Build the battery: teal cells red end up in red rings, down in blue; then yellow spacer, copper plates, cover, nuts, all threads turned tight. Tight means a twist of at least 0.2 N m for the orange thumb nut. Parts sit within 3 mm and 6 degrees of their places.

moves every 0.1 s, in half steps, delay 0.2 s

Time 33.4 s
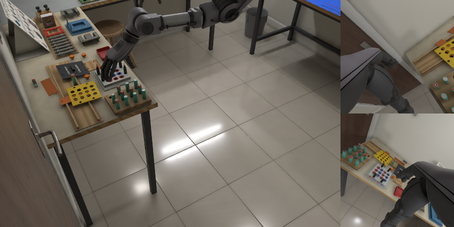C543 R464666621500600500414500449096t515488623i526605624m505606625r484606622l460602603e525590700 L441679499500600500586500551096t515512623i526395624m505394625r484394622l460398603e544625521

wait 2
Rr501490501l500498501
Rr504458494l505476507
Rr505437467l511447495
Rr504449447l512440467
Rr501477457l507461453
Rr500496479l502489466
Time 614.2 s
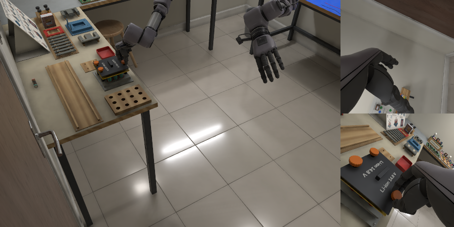C543 R430721578500600499441500581016t508531624i522561625m505564626r488542556l472539551e485651626 L579666471540578451531539587096t515512623i526395624m505394625r484394622l460398603e617646582

R507498502500526497500
R507498502500516497500t516538482
hold
hold
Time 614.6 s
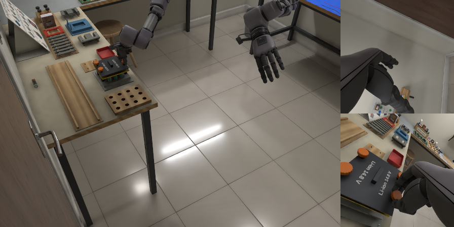C543 R430721578499600500460500592016t508531624i522561625m505564626r488542556l472540551e481652622 L579666471540578451531539587096t515512623i526395624m505394625r484394622l460398603e617646582

Rt509520494i499491497m500489496
Rt499500500i500499500m500499500
Ri500501500m500501500
R507500502t500500499
Rt501500499i500500499m500501499
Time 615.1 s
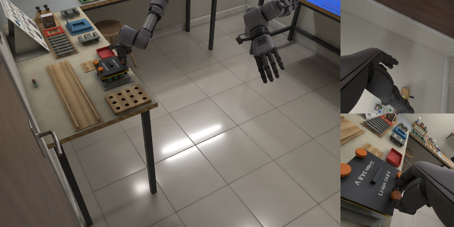C543 R430721578500600500461500592018t508530624i522561625m505564626r488542556l472540551e481652622 L579666471540578451531539587096t515512623i526395624m505394625r484394622l460398603e617646582

Rt501499500
Rt501495500i500503499m500505500
Rt503492500i501507499m500507500r500498505l500499504
Rt505491501i501512500m500509500r500497506
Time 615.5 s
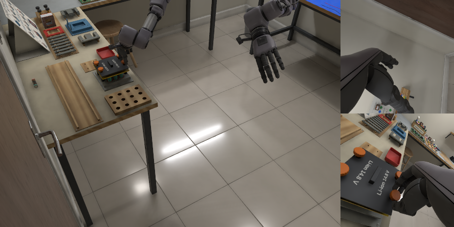C543 R431721579500600500462500593022t508528624i522565625m505566625r488542556l472540551e481652622 L579666472540578451531539587096t515512623i526395624m505394625r484394622l460398603e617646582

Rt505492501i501511501m500509500r500498507l500499504
Ri501506501m500506500r500500505l500499504
Rm500502500r500500504l500499504
Rl500499503
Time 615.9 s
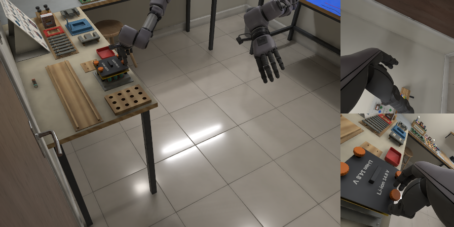C543 R431721579500600500462500593045t514518625i523577626m505577626r489540564l473539556e481652622 L579666472540578451531539587096t515512623i526395624m505394625r484394622l460398603e617646582

hold
Rt501500500
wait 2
R500490500
R500478500
R500462500500494500500
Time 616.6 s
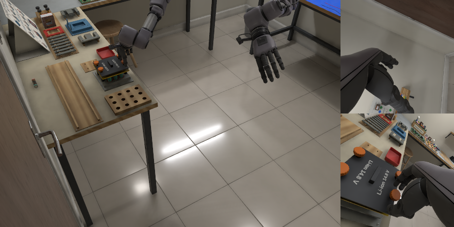C543 R431721579500600500462500593046t515517625i523577626m505577626r489540566l473538559e481652622 L579666472540578451531539587096t515512623i526395624m505394625r484394622l460398603e617646582

R501450502500486500500
R500438500500468500500
R500432500500450500500
R500434500500446500500
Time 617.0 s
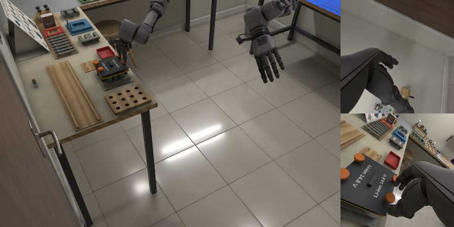C543 R431711579500600500455500589046t515517625i523577626m505577626r489540566l473538559e483651626 L579666472540578451531539587096t515512623i526395624m505394625r484394622l460398603e617646582

R501444502500452500500
R500460500501464502500
R500478500501478502500
R502490499
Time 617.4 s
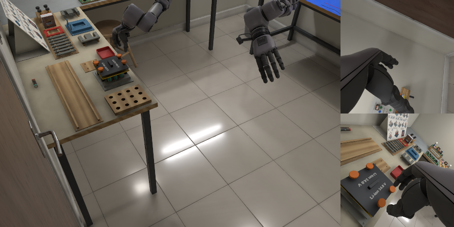C543 R431699579501600500428501569046t515517625i523577626m505577626r489540566l473538559e488650633 L579666472540578451531539587096t515512623i526395624m505394625r484394622l460398603e617646582

hold
hold
hold
hold
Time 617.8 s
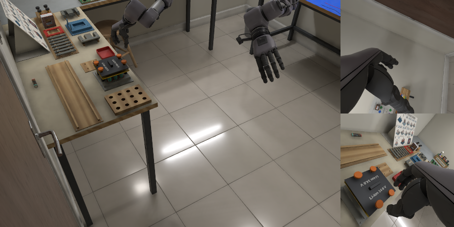C543 R431696579500600500421500562046t515517625i523577626m505577626r489540566l473538559e490650634 L579666472540578451531539587096t515512623i526395624m505394625r484394622l460398603e617646582

hold
hold
hold
hold
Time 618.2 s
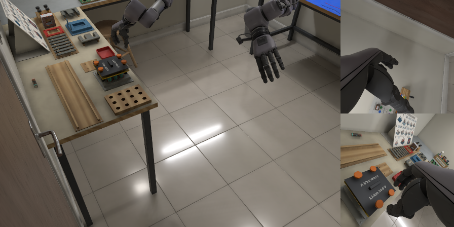C543 R431696579500600500421500562046t515517625i523577626m505577626r489540566l473538559e490650634 L579666472540578451531539587096t515512623i526395624m505394625r484394622l460398603e617646582

hold
hold
hold
hold
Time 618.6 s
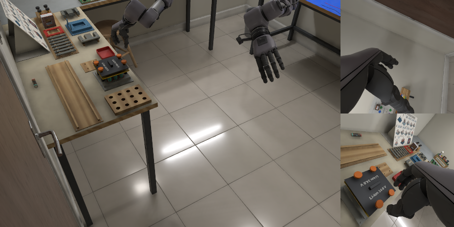C543 R431696579500600500421500562046t515517625i523577626m505577626r489540566l473538559e490650634 L579666472540578451531539587096t515512623i526395624m505394625r484394622l460398603e617646582

done
